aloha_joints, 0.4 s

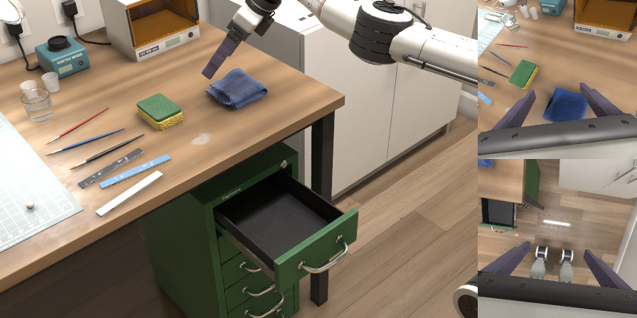R joints 137 1 -111 63 -40 97 -123, 440 14 1018, 0 0 -100, 0 -100 0, 128. L joints 101 28 -104 44 74 -69 50, 746 404 853, 47 35 -81, 53 -85 -6, 106. Torso joints 178. Camera -213 1036 1478, 64 -44 -62, -61 -79 -7
[1.768, 0.491, -1.822, 0.762, 1.296, -1.205, 0.878, 0.83, 2.393, 0.010, -1.934, 1.099, -0.700, 1.694, -2.154, 1.00, 0.178]

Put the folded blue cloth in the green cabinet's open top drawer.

[1.764, 0.462, -1.829, 0.741, 1.238, -1.202, 1.065, 0.89, 2.392, 0.010, -1.934, 1.100, -0.700, 1.694, -2.154, 1.00, 0.178]
